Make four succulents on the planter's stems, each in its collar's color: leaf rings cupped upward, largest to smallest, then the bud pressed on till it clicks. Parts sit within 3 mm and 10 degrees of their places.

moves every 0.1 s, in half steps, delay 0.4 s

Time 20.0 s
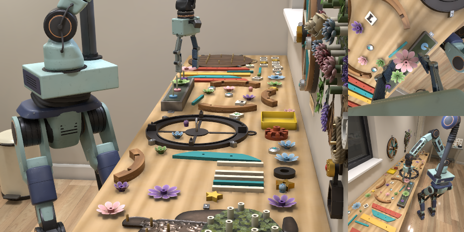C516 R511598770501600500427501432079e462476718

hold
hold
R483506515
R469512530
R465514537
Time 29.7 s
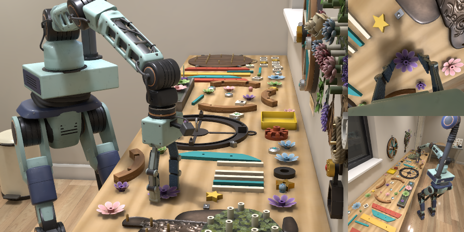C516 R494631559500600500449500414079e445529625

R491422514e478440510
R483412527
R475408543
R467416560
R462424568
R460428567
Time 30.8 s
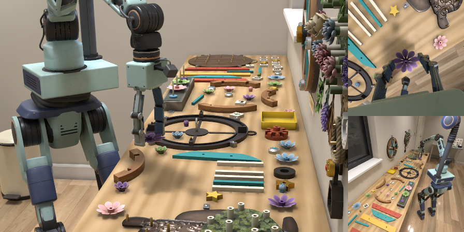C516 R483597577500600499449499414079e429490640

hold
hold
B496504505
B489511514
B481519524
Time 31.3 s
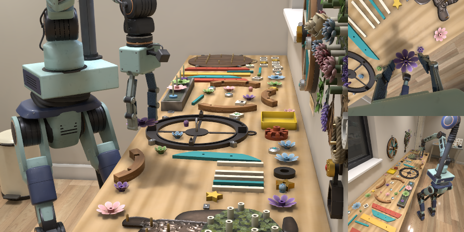C516 R481593581500600500449500414079e428488642

B475525531
B470530537
B468531539
R500500500498500499500 B468530539
B472527534
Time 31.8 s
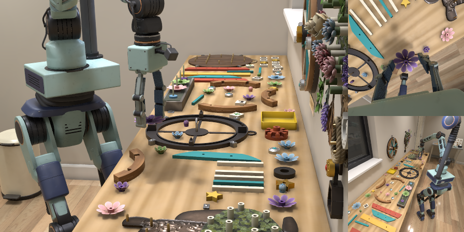C516 R492593596500600501454500411079e435488653

R498500499 B477522528
B484515520
B492508510
B497504505
B497507507
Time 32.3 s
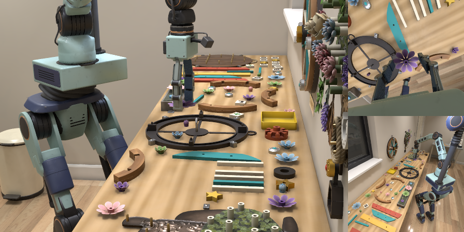C516 R511593630500600499467499406079e447487680

B492514515
B486521523
B482527530
B480531533
B479532535
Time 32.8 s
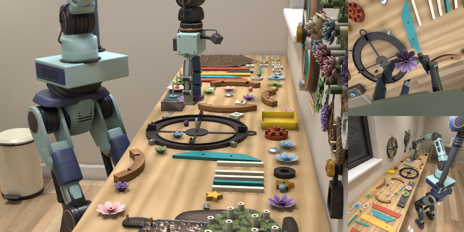C516 R515593638501600500470500405079e451487687

B479533535
B480531534
B482527529
B486520523
B491514516
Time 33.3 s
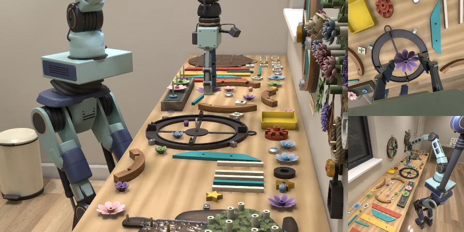C516 R532593669500600500481500402079e462487711

B496507508
B498504504
B498507507
B496514513
B493521520
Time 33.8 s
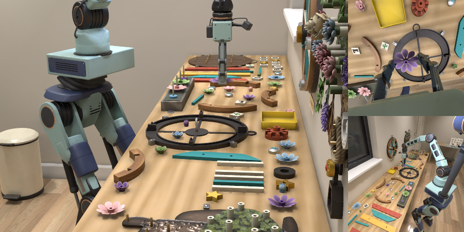C516 R541593694500600499490499401079e467487727

B490527525
B489530529
B488533531
B488534532
B488533531
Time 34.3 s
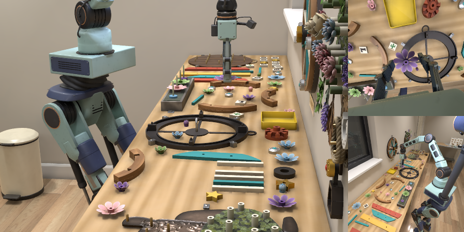C516 R547593707500600500495500400079e473487739

B489531530
B490527526
B492522521
B495515515
B497508508
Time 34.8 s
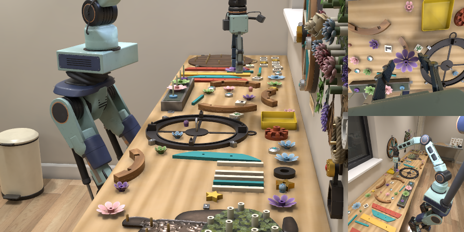C516 R559593741500600500506500400079e482487764

B499504504
B499505505
B499512511
B498519517
B497525522
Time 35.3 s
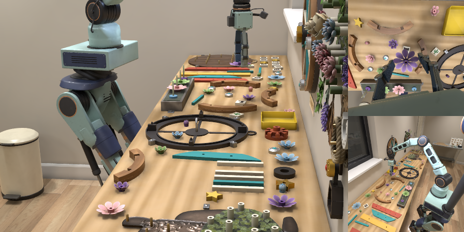C516 R564593759500600499512499401079e484487775

B496530527
B496533530
B496535531
R500500500 B496534530
B496533530
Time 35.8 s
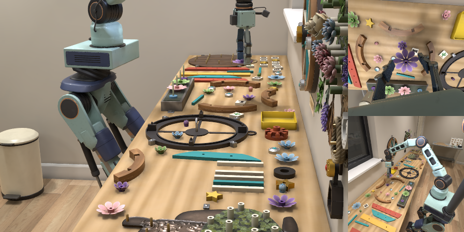C516 R569593775500600500518500402079e490487789

B496529527
B496525523
B497520518
B498514513
B500507507
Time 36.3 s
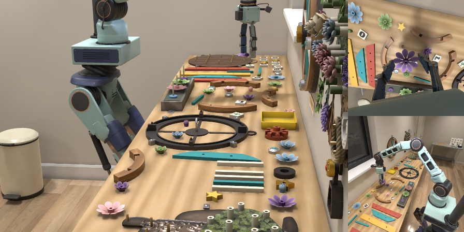C516 R578593813500600500530500405079e497487814

hold
hold
hold
hold
R497500501
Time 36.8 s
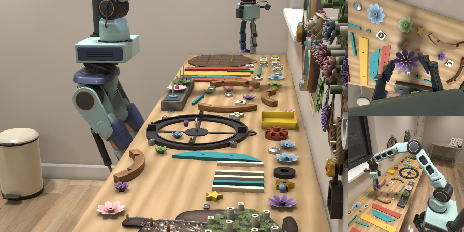C516 R579593826500600500534499406079e498487824

R476502501500498500500
R449506506500496500500
R422506508500494500500
R403508508500494500500
R395510510500494500500
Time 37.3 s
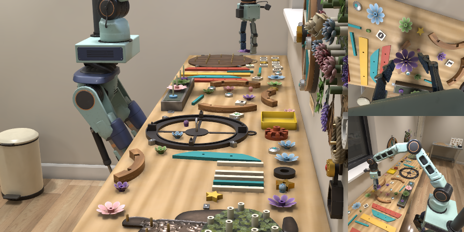C516 R577593825500600500534500406079e497486823

R392510510501492503500
R392510510501492503500
R394512511501492503500
R395510510501492503500
R400510508501494503500
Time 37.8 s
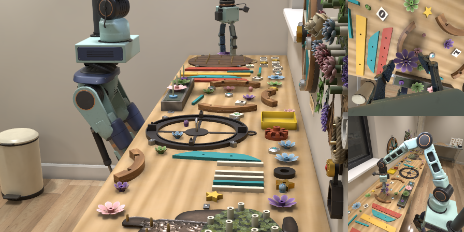C516 R552596828501600500540499408079e480473826

R422508508501494503500
R445506505
R473502502
R492502502
hold
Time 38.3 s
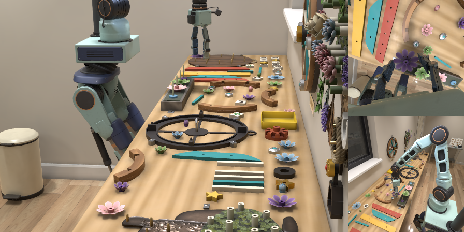C516 R525598830501600500546499411079e464464832

hold
R480506494
R461512490
R453514489
R459514491
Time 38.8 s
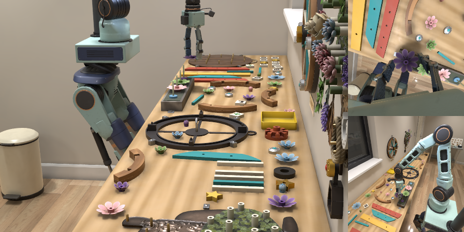C516 R522599831500600500546500411079e463463833

R475514494
R492514497
R500514500
R502514501
R500514500
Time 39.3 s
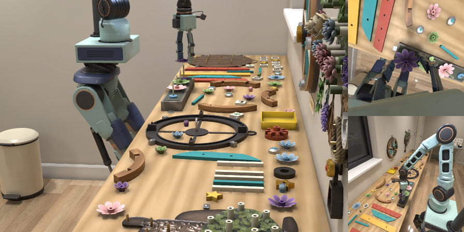C516 R512602828500600500546500411079e459462834

R500516500
R499512502
hold
hold
R499490502
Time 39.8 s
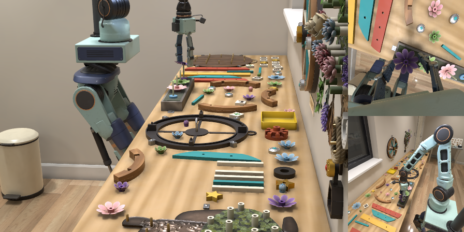C516 R512606828500600500546500411079e463464832

R501476503
R507470507
R520472510
R533480516
R538486519
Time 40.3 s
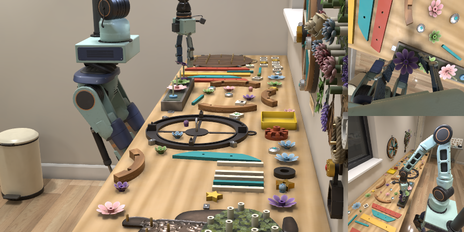C516 R512604828500600500546500411078e461463833

R536492518
R531494515
R516498508
hold
R500500500
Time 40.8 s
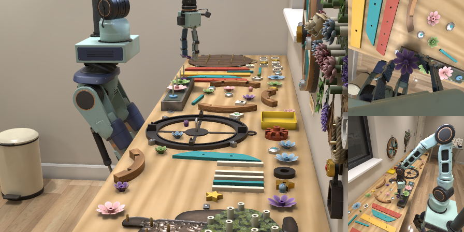C516 R521599833500600500546500411078e462463834

hold
R498500499499500497500
R487504494503498488500
R474510489508498479500
R463512484510500473500
R461514483511500471500
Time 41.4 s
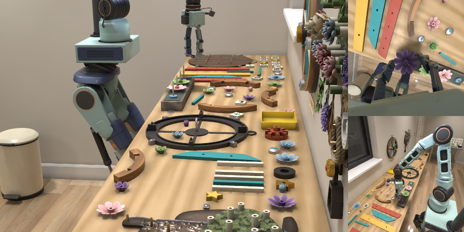C516 R522599833500600500546500411078e463463834

R472510485507500478500
R488504490
hold
hold
R500500500500500500500
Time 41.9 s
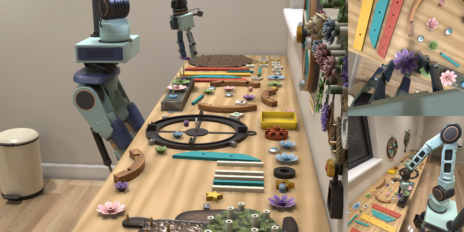C516 R515602830521598507546497411078e451460836

hold
R500500500
R501490503500498500500
R503476511500494500500
R503476514501484498500
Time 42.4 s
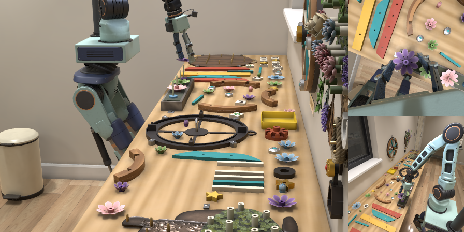C516 R514602829523597507546496411078e451460836

R501488513499472497500
R502498508502466497500
R502502508502464497500
R502502508502464497500
R501502510502464497500
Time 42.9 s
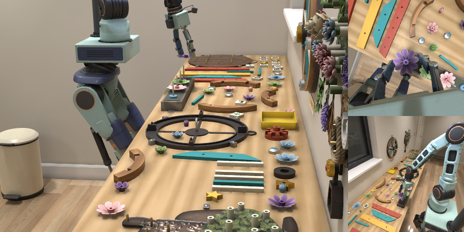C516 R514598831523597510556495417078e448459840

R502502508502464497500
R502502508504464498500
R502504508503466499500e506508464
R502504508501468498500
R501502506501476498500
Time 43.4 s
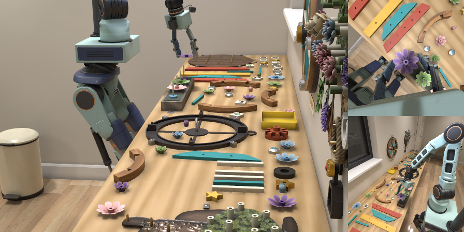C516 R515598834521596519581494441078e450460834

R501500503
hold
hold
R491508485
R482516468
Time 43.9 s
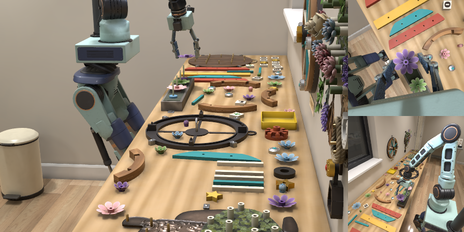C516 R515599835517595525592494462078e451462827

R480518461
R482514468
R490508482
R497502493500500500500
hold
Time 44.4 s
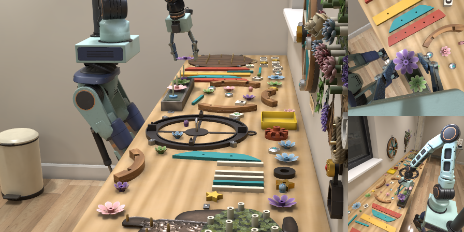C516 R512602830517595526592494461078e451463823

R500500500
hold
R500504500
R501508498
R501510498
R500512500
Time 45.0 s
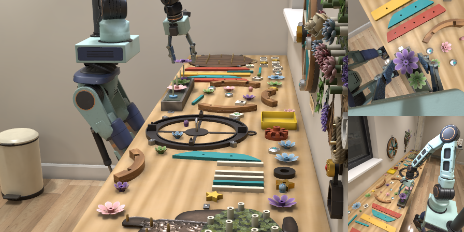C516 R511603828517595526592494462078e450464822

R502514501
R502514501
R500508500
hold
hold
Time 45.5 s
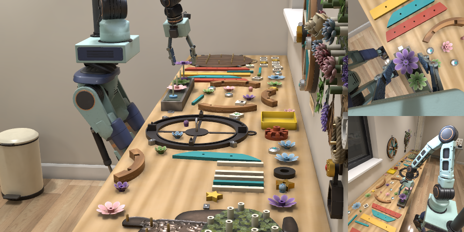C516 R511606827517595526592494462079e452465818

hold
R500524500
R500546500
R502554501
R500548500
R500528500
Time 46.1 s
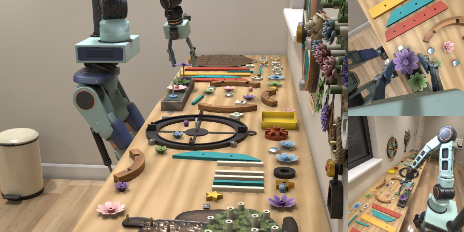C516 R511607827517595525592494461078e454467815

R500510500498500499512
hold
hold
hold
hold
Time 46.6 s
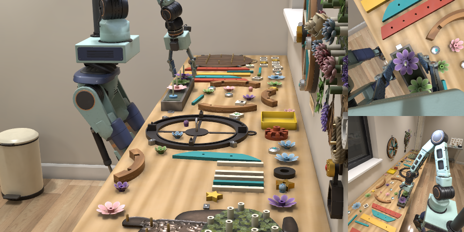C516 R511618827517595526592494461078e461472807

hold
R500474500
R500446500
R507422500
R522414502502502501481
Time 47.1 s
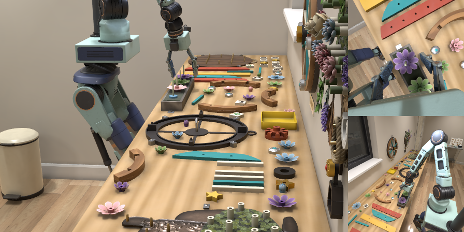C516 R511618827517595525592494462090e461472807

R551436501501512503500
R574470502498522503500
R586496502497532505500
R586506502495536504500
R583510503496538502500
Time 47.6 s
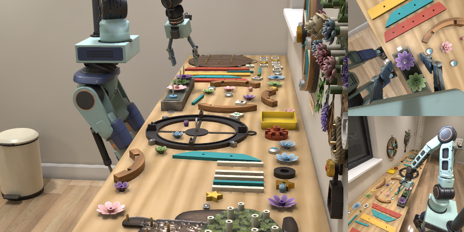C516 R515601828517595525591494460087e452464822

R584510501496538502500
R583510500497538505500
R582510502497538505500
R582510502497538505500
R582510502497540505500
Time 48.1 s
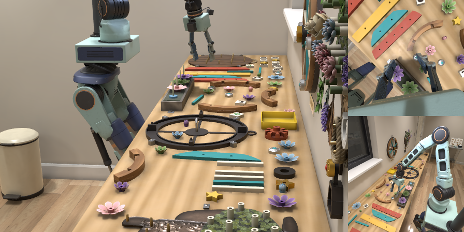C516 R537601828519597516575496434071e468468823

R579512502497538505500
R579512502498538503500
R580512501500538504500
R582510502500538504500
R582512502500538504500
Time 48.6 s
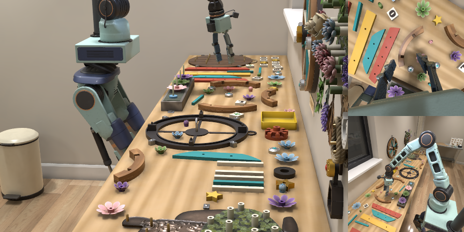C516 R559604829517598507547498412071e486475829

R582514502500536504500
R581520499501534506500
R581524499501530503500
R588536496500518500500
R588544491
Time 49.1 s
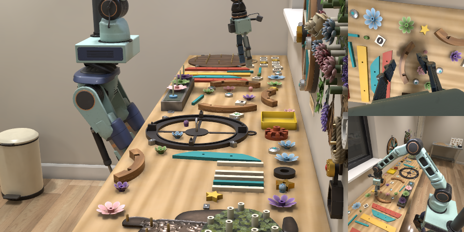C516 R581607829513599501514499401071e503488836

R570542490
R548532492499500497500
R524516496
R509506496
hold
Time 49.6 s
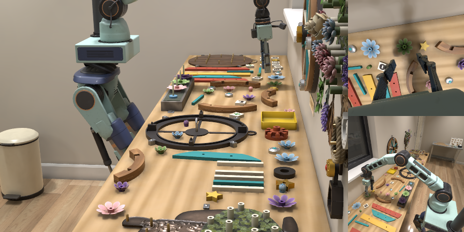C516 R604617828510600500496500400071e518511837

R500498500
hold
hold
R505518503500502500500
R508536505500504500500
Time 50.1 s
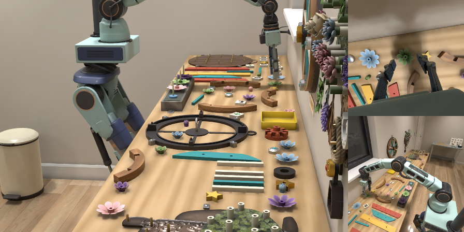C516 R608620828511599499496500400071e520515837

R507546504
R506538501
R503524499
R502510501
hold
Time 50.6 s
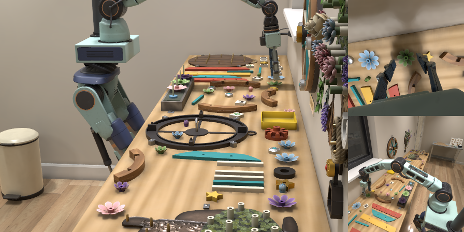C516 R609625828510599499495500400071e522520837

hold
hold
R500500500500500500487
hold
hold
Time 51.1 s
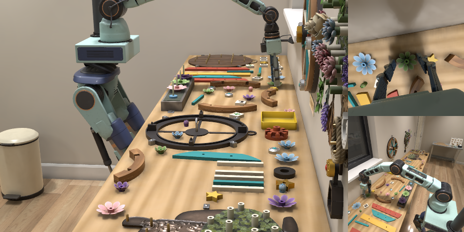C516 R610629829511599499495500400071e523522837

hold
hold
hold
R486480500
R469456504
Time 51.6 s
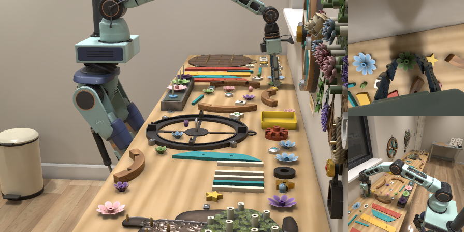C516 R610629829511599499495500400061e523522837

R452428505
R437420506
R425426500
R412440490501498503500
R402456479501494503500
R397468473501492503500
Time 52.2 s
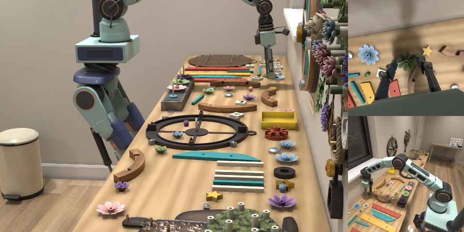C516 R600616829511599499495500400061e515504838

R392478470501492503500
R393484468501492503500
R396486466501492503500
R396486466501492503500
R396486466501492503500
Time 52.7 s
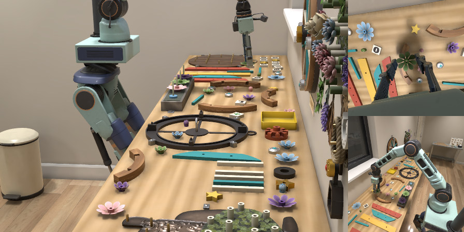C516 R574605824511599500500500400061e496482835

R396486466500492500500
R394486466500492500500
R397486468501492503500
R400488468501492503500
R404488468501494503500
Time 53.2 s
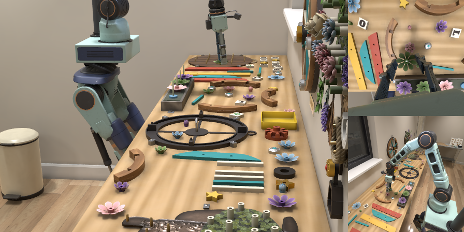C516 R542600813512599501508500400061e477469832

R422490474499494502500
R447492483
R472496492501498503500
hold
hold
